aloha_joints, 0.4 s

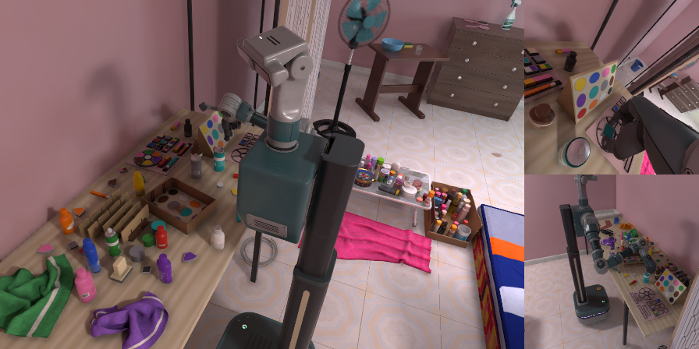R joints -6 54 16 113 22 -101 73, 409 -502 144, 0 1 -100, 31 -95 -1, 10, tips 15 29 124, 15 64 125, 7 45 65, -10 43 57, -22 41 52. Torso joints 700. Base. Camera -129 721 988, 23 -76 -61, -93 -35 9
[-0.112, 0.950, 0.276, 1.973, 0.383, -1.761, 1.271, 0.11, 0.015, 0.029, 0.124, 0.015, 0.064, 0.125, 0.007, 0.045, 0.065, -0.010, 0.043, 0.057, -0.022, 0.041, 0.052, 0.700, 0.000, 0.000, 0.000]

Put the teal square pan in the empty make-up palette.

[-0.200, 0.939, 0.382, 1.712, 0.350, -1.562, 1.239, 0.00, 0.015, 0.035, 0.122, 0.016, 0.059, 0.123, 0.007, 0.045, 0.065, -0.010, 0.043, 0.057, -0.021, 0.041, 0.052, 0.700, 0.000, 0.000, 0.000]
